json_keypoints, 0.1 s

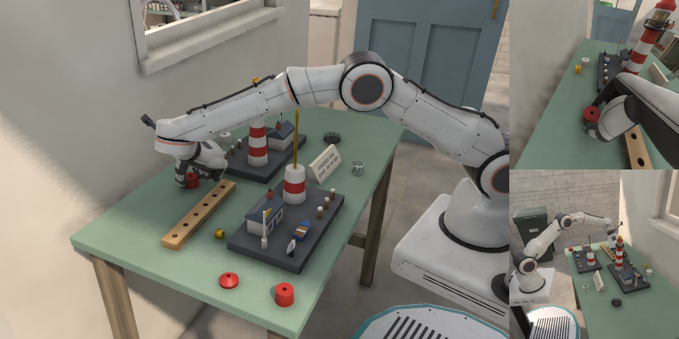R 747 285 27, 43 0 -90, 0 -100 0, 21, tips 22 37 176, 22 97 178, 9 62 94, -14 58 83, -30 58 75. Base. Camera -68 939 666, 57 -64 -51, -76 -65 -2
{"arm": {"points": [696.0, 285.5, 135.3, 747.4, 306.0, 26.8, 747.3, 264.6, 26.8], "thumb": [21.8, 36.9, 176.3], "index": [21.6, 97.1, 177.7], "middle": [8.9, 62.0, 93.5], "ring": [-13.5, 57.7, 83.2], "little": [-30.2, 57.8, 75.3]}, "base": [0.0, 0.0, 0.000]}

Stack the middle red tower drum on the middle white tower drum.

{"arm": {"points": [696.0, 285.5, 145.9, 747.3, 298.7, 37.4, 747.3, 271.8, 37.5], "thumb": [22.4, 50.0, 173.6], "index": [23.1, 83.2, 174.7], "middle": [8.9, 62.0, 90.9], "ring": [-14.1, 58.3, 81.7], "little": [-30.0, 58.4, 73.3]}, "base": [0.0, -0.1, 0.000]}
